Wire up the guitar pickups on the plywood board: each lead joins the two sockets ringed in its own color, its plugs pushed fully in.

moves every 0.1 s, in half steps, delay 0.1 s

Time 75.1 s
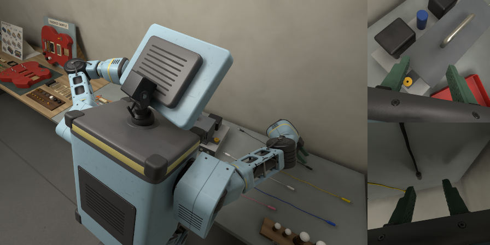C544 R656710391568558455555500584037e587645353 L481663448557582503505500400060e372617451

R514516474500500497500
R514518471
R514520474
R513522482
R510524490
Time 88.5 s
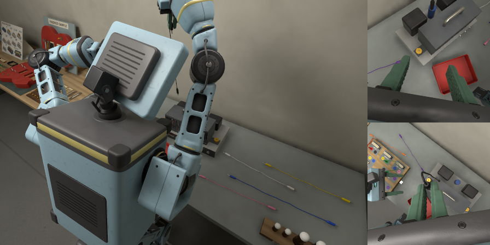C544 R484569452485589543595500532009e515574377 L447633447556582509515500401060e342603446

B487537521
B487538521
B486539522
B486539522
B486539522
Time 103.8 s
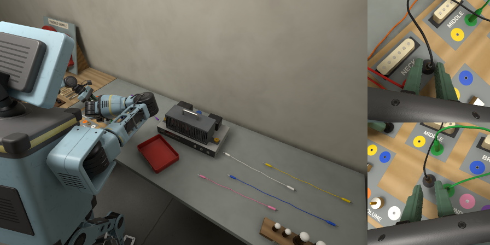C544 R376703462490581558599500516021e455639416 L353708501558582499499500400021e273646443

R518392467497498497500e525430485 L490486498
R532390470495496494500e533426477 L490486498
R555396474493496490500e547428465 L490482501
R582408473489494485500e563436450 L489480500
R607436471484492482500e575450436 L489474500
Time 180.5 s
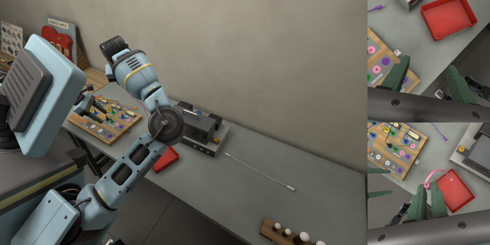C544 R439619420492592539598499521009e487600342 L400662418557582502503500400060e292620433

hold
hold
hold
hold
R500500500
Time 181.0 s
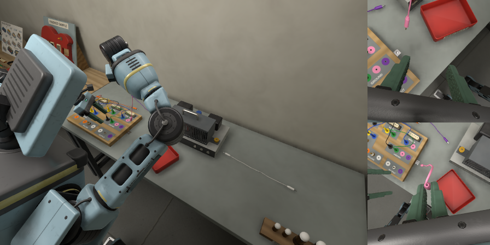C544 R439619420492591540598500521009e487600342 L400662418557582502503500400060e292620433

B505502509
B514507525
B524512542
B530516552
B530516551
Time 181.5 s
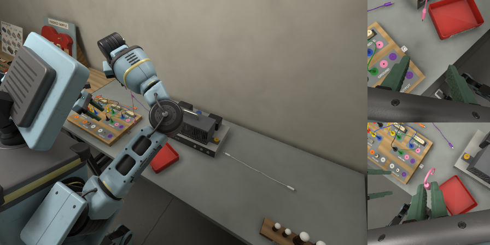C544 R432619428489591540596500527009e485600355 L394662425557582507510501401060e285620434

B523512540
B512506521
L502496490500500500500
hold
hold
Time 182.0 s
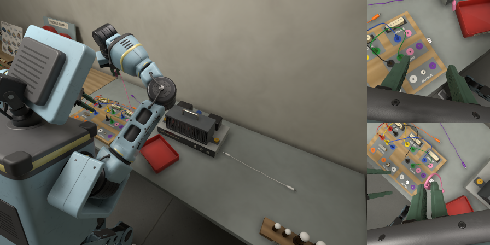C544 R418619448485592537592500538009e480600380 L381663439556582512522500402060e272621434

hold
hold
hold
hold
hold
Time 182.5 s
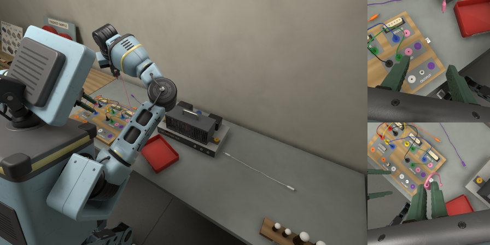C544 R419619447485591538593500538009e480600379 L381662439556582512522500402060e272621434

hold
hold
hold
hold
hold
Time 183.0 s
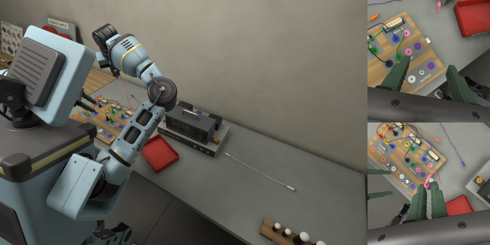C544 R419619447485591538593500538009e480600379 L381662439556582512522500402060e272621434

hold
hold
hold
hold
hold
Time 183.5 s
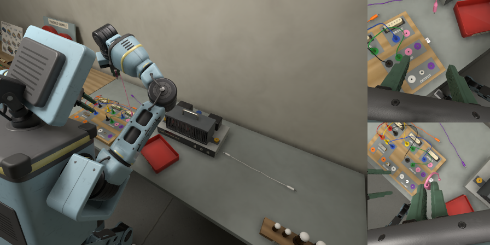C544 R419619447485591538593500538009e480600379 L381662439556582512522500402060e272621434

hold
hold
hold
hold
hold
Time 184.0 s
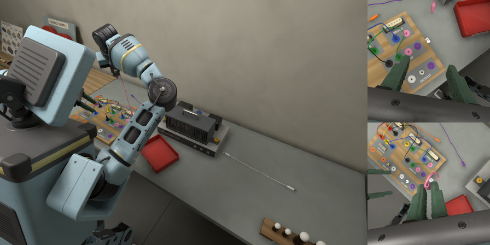C544 R419619447485591538593500538009e480600379 L381662439556582512522500402060e272621434

hold
hold
hold
hold
hold
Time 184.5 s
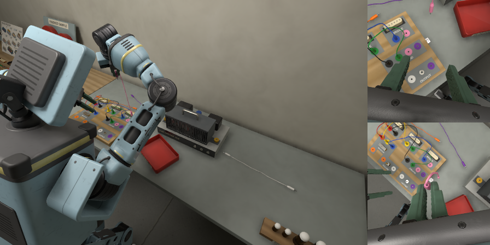C544 R419619447485591538593500538009e480600379 L381662439556582512522500402060e272621434

hold
hold
hold
hold
hold
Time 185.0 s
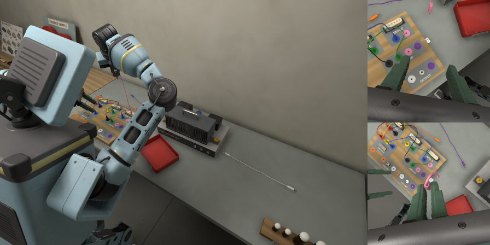C544 R419619447485591538593500538009e480600379 L381662439556582512522500402060e272621434

hold
L524514508500500500490
L550528516
L575542525
L589550532
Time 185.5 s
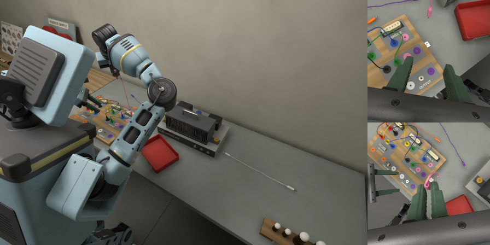C544 R419619447485591538593500538009e480600379 L388666441556582512522500402050e278621437

L596556533
L599556533500498500490e601518535
L595552532e598518526
L585546530e586522519
L570540525e570522511
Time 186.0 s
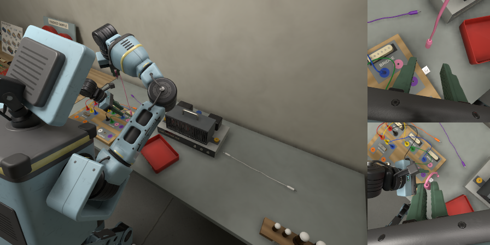C544 R419619447485591538593500538009e480600379 L414681449556582512522500402040e303626447

L556530519
L542520516
L528516510
L515508505
hold
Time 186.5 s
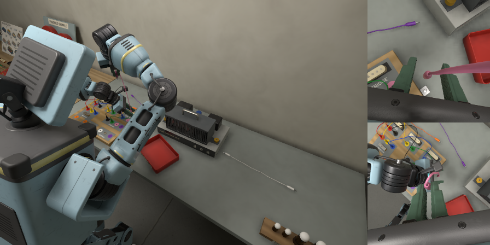C544 R419619447485591538593500538009e480600379 L426688453556582512522500402040e318631449

hold
hold
hold
hold
hold
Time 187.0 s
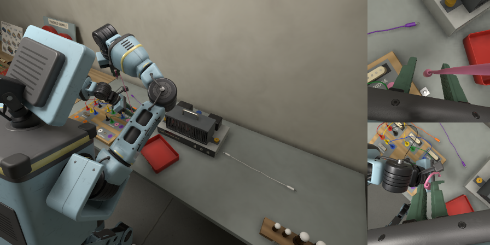C544 R419619447485591538593500538009e480600379 L426688453556582513522500402040e318631449

L494494500
L489488500
L489488500
L490492498501502499500
L494496500
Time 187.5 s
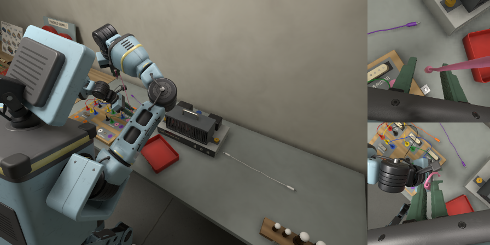C544 R419619447485591538593500538009e480600379 L424686453556582513522500402040e317630448

L497498500500500500460
hold
hold
hold
hold
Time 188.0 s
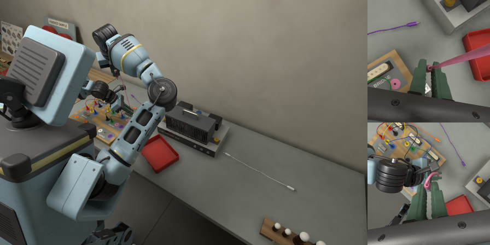C544 R419619447485591538593500538009e480600379 L424685453556582513522500402010e315630448

hold
R499504501 L499500501
R494530511503498503500 L486500502
R486562524506496503500 L470502503500498500500
R479594536508496503500 L456504505500496500500
R473612544511496506500 L447504508500496500500
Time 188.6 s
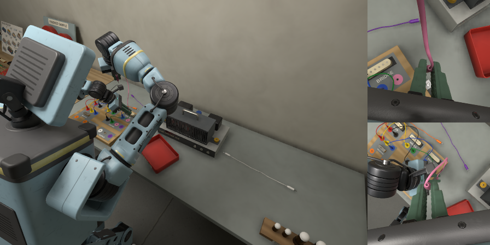C544 R417628450483590540592500540009e481604380 L420685453556582513523500403009e312630448

R473622547512494508500e506570519 L437504509500494500500e442496491
R474622546511494506500e502568517 L432506509500494500500e437494488
R476618542511494506500e497570517 L432508509500494500500
R476616539510496505500e494572514 L435512509
R482608533510496505500e493564510 L442518508500496500500
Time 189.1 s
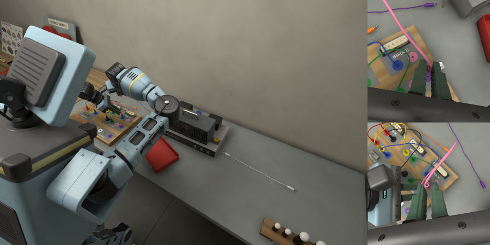C544 R411658461477585547590501544009e482623386 L404687456556582516527500404009e296630446

R488606525e494560505 L450530505499496501500
R492596515504498502500e496554504 L469538505
R495592510e496552501 L483544502500498500500
R498586504501500501500e496548498 L493542501
R501578501e497542497 L499534501
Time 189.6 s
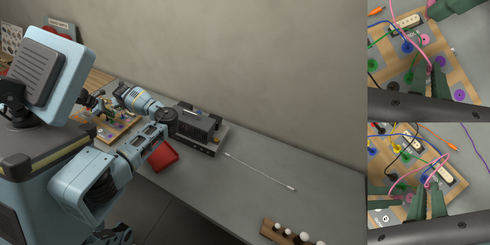C544 R407688467473582550588500547009e480639387 L393696457555582517530500405009e287634442

R501568501 L501530501
R501554501 L500524500
R500526500 L500510500
hold
hold
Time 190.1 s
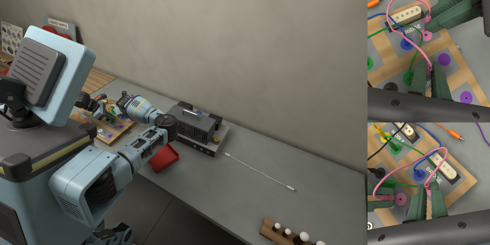C544 R407701467473582551588500547009e479648387 L393702457555582518530500405009e287637442

hold
R503506500 L503504500
R503512500 L504508499
R504516499 L506512497
R504518499 L506514497
R504518499 L504514499
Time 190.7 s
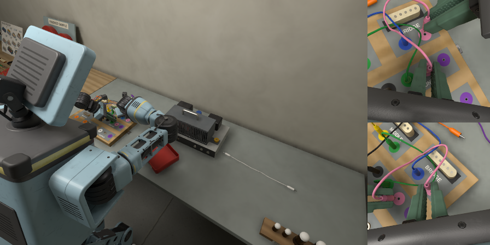C544 R408704466473582551588500547009e479649387 L393704457555582517530500405009e288638443

R503516500 L501512499
R501514501 L500512500
R499512501 L499512501
R500510500499502499500
L500506500
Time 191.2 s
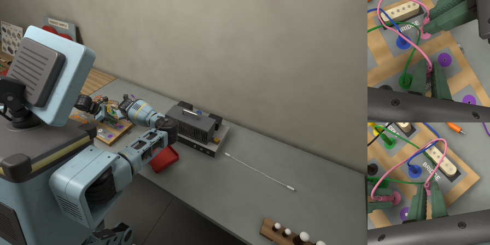C544 R408707466473582551588500547009e479651386 L394707457555581518530500405009e289640443

hold
hold
R503512500 L499508499
R503518500 L499516499
R503522500 L499520499
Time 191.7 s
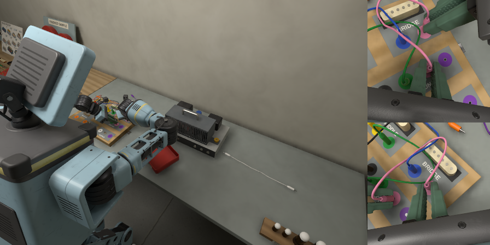C544 R408708466473582551589500546009e479651386 L394707457555581518530500405009e289641443

R503524500 L497522500
R504530499 L497526500
R504532499 L497528500
R504534499 L496528498
R504530499 L496532498
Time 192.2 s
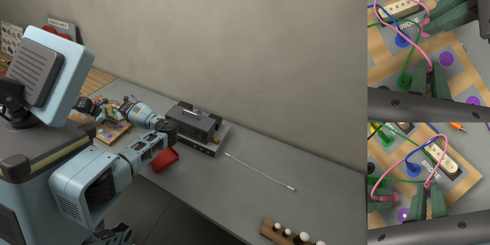C544 R408710466473581552589500547009e479653385 L394709457557580518530501405009e289642443

hold
hold
R503518500e494494505 L499518499
R501506499 L500506500
R500502500 L500504500
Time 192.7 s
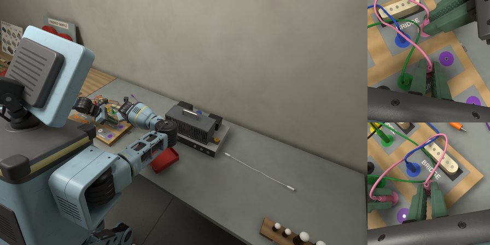C544 R408710466472580553589500546009e479653385 L394709457557580519530501405009e288643442

R501502499496500498512 L500502500499500501512
hold
hold
hold
hold
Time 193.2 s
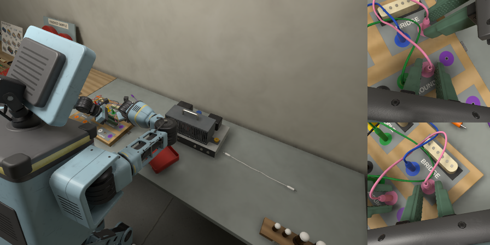C544 R408711466473582550589500546021e479652386 L394710457556581518530500405021e289642443

R502494496 L494490497
R503486492 L486478494
R508478488 L479464492
R509474483 L472452490e471468489
R509462481 L471430489
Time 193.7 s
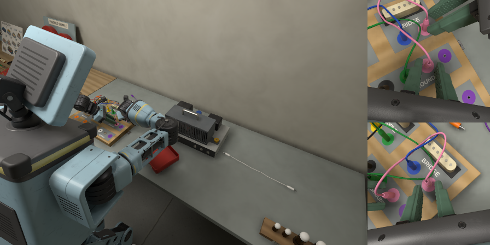C544 R409708464474582550589500546021e480651385 L391705456556581518530500405021e286640442

R509452478 L472414488494498500539
R511438476e523462490 L490420490476484498500
R514430474500500500539e526456487 L513438491454470494500
R521428470500498500500e532456481 L537468496439460494500
R531432463 L551494499431454496500
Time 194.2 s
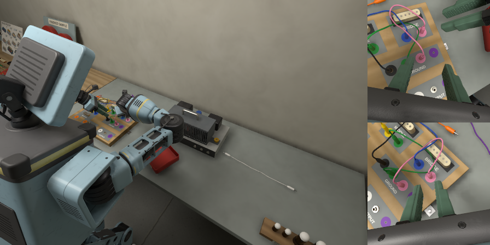C544 R412693458473582551589500546023e487642382 L387685453556583510541483410054e280630439

R541440453500498500500 L555508498429452500500
R550448445500496500500 L555506498429450503500e560512523
R557456438499496499500 L554508496428452507500e563512521
R560458436500496500500 L554506499429454512500
R560458436500496500500 L554508499430454516500
